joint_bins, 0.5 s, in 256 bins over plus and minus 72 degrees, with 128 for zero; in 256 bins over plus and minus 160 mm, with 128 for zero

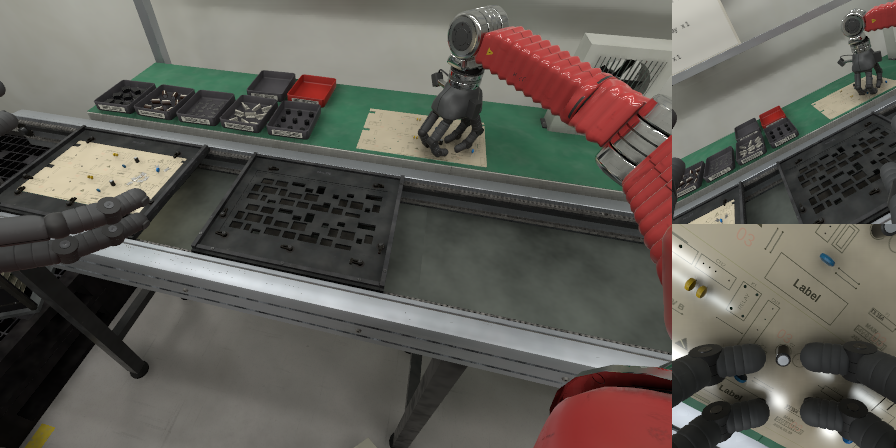R joints 63 61 -46 69 -110 97 -82, 548 -569 -1, 0 0 -100, -14 -99 0, 18, tips 18 -17 130, 18 17 130, -18 17 130, -18 -17 131. L joints 35 32 -18 143 -121 56 -108, 453 35 268, 52 -85 -7, -79 -45 -41, 126, tips 18 74 147, 18 -74 147, -18 -74 147, -18 74 147. Torso joints 330. Camera 127 -41 452, 58 -35 -74, -51 -86 0

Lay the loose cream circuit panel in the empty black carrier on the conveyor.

128 128 128 128 128 128 128 15 128 133 128 128 123 128 128 123 128 128 133 127 128 128 128 128 128 128 128 255 128 128 128 128 128 128 128 128 128 128 128 128 128
